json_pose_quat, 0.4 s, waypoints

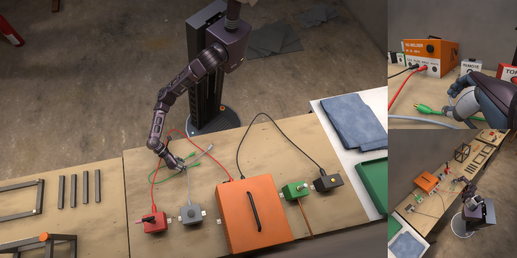R 278 -538 914, 45 52 -73, 87 -44 22, 24, tips 13 22 105, 20 57 105, 5 59 106, -8 34 56, -18 33 50. Base. Camera 621 -721 2123, -34 27 -90, 67 74 -3
{"arm": {"position": [0.278, -0.538, 0.914], "rotation": [0.096, -0.769, -0.521, -0.357], "gripper": 0.024, "thumb": [0.013, 0.022, 0.105], "index": [0.020, 0.057, 0.105], "middle": [0.005, 0.059, 0.106], "ring": [-0.008, 0.034, 0.056], "little": [-0.018, 0.033, 0.050]}, "base": [0.000, 0.000, 0.000]}

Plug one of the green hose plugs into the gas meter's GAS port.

{"arm": {"position": [0.278, -0.532, 0.910], "rotation": [0.103, -0.732, -0.566, -0.365], "gripper": 0.023, "thumb": [0.013, 0.022, 0.104], "index": [0.020, 0.058, 0.105], "middle": [0.005, 0.055, 0.104], "ring": [-0.008, 0.034, 0.055], "little": [-0.018, 0.033, 0.051]}, "base": [0.000, -0.001, -0.001]}
